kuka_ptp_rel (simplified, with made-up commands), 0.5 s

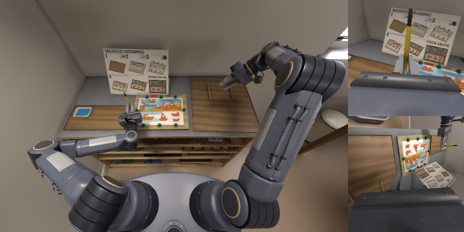R joints 1 41 -26 65 35 86 -28, 559 -246 271, -1 64 -77, -1 77 64, 28. L joints 61 86 52 125 -24 -84 105, 535 249 141, 97 23 -10, 23 -97 3, 12. Torso joints 566. Base. Head 0 56. Camera 44 0 768, 56 0 -83, 0 -100 0

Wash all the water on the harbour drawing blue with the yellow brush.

R: PTP_REL {A1 -0.04, A2 -0.06, A3 -0.01, A4 -0.08, A5 -0.02, A6 0.10, A7 0.09}
L: PTP_REL {A1 7.06, A2 -5.67, A3 3.92, A4 -7.95, A5 4.73, A6 4.51, A7 3.81}
L: GRIP(0.0)
SET_torso({t1 -0.9})
